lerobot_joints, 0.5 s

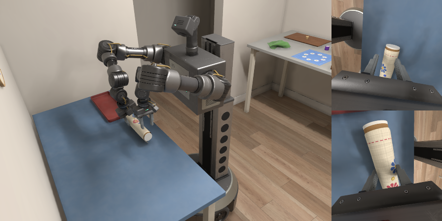R joints 107 8 -111 107 -68 26 92, 412 -70 59, -26 -3 -97, -96 -11 26, 49. L joints 117 10 -106 128 -65 15 122, 379 77 110, 0 0 -100, 100 8 0, 45. Torso joints 629. Base. Camera 754 1149 923, -35 -76 -54, -89 45 -7
{"right_j1.pos": 107.2, "right_j2.pos": 8.2, "right_j3.pos": -110.5, "right_j4.pos": 107.2, "right_j5.pos": -67.6, "right_j6.pos": 26.1, "right_j7.pos": 91.5, "right_grip.pos": 45, "left_j1.pos": 117.2, "left_j2.pos": 10.2, "left_j3.pos": -105.6, "left_j4.pos": 128.1, "left_j5.pos": -65.5, "left_j6.pos": 14.7, "left_j7.pos": 121.8, "left_grip.pos": 41, "t1.pos": 629.2, "forward.pos": 0.0, "left.pos": 0.0, "turn_left.pos": 0.0}

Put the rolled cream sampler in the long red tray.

{"right_j1.pos": 113.0, "right_j2.pos": 19.5, "right_j3.pos": -110.7, "right_j4.pos": 117.3, "right_j5.pos": -68.8, "right_j6.pos": 23.7, "right_j7.pos": 90.2, "right_grip.pos": 40, "left_j1.pos": 122.4, "left_j2.pos": 22.1, "left_j3.pos": -106.2, "left_j4.pos": 131.4, "left_j5.pos": -67.7, "left_j6.pos": 20.2, "left_j7.pos": 113.3, "left_grip.pos": 54, "t1.pos": 628.5, "forward.pos": 0.0, "left.pos": 0.0, "turn_left.pos": 0.0}
